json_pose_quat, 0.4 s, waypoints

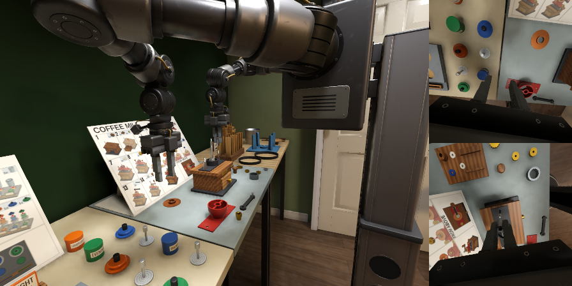R 500 -49 1057, 0 0 -100, -98 -18 0, 12. L 408 350 1032, 0 0 -100, 6 -100 0, 39. Base. Camera -33 698 1227, 58 -79 -19, -81 -59 -4
{"right": {"position": [0.500, -0.049, 1.057], "rotation": [0.002, 0.770, -0.638, -0.001], "gripper": 0.012}, "left": {"position": [0.408, 0.350, 1.032], "rotation": [0.000, 1.000, 0.031, 0.000], "gripper": 0.039}, "base": [0.000, 0.000, 0.000]}

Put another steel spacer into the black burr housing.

{"right": {"position": [0.502, -0.050, 1.033], "rotation": [0.000, 0.769, -0.639, 0.000], "gripper": 0.007}, "left": {"position": [0.409, 0.350, 1.031]}}
